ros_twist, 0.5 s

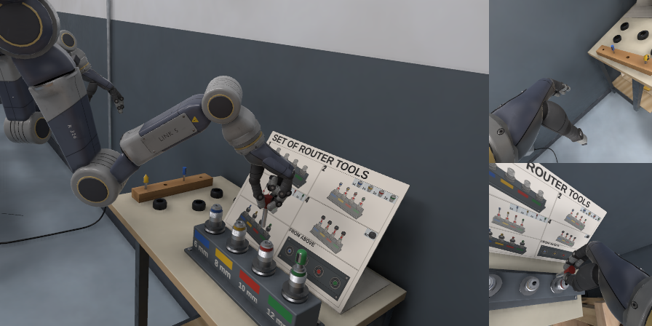R 454 -442 205, 0 0 -100, 91 -41 0, 3, tips 15 37 124, 24 56 125, 6 53 125, -10 43 56, -22 42 51. L 383 339 219, 0 0 -100, -98 19 0, 96, tips 15 12 123, 21 -106 124, 4 -106 125, -13 -107 122, -28 -104 102. Base. Camera -28 -929 529, 61 72 -34, 78 -61 11

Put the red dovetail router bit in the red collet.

right_twist: {linear: {x: -0.033, y: -0.063, z: -0.018}, angular: {x: -0.01, y: 0.00, z: -0.18}}
right_gripper: {position: 0.000}
right_thumb: {thumb_x: 0.000, thumb_y: 0.000, thumb_z: 0.000}
right_index: {index_x: 0.000, index_y: 0.000, index_z: 0.000}
right_middle: {middle_x: 0.000, middle_y: 0.000, middle_z: 0.000}
right_ring: {ring_x: 0.000, ring_y: 0.000, ring_z: 0.000}
right_little: {little_x: 0.000, little_y: 0.000, little_z: 0.000}
left_twist: {linear: {x: 0.000, y: 0.000, z: 0.000}, angular: {x: 0.00, y: 0.00, z: 0.00}}
left_gripper: {position: 0.096}
left_thumb: {thumb_x: 0.000, thumb_y: 0.000, thumb_z: 0.000}
left_index: {index_x: 0.000, index_y: 0.000, index_z: 0.000}
left_middle: {middle_x: 0.000, middle_y: 0.000, middle_z: 0.000}
left_ring: {ring_x: 0.000, ring_y: 0.000, ring_z: 0.000}
left_little: {little_x: 0.000, little_y: 0.000, little_z: 0.000}
cmd_vel: {linear: {x: 0.000, y: 0.000}, angular: {z: 0.000}}
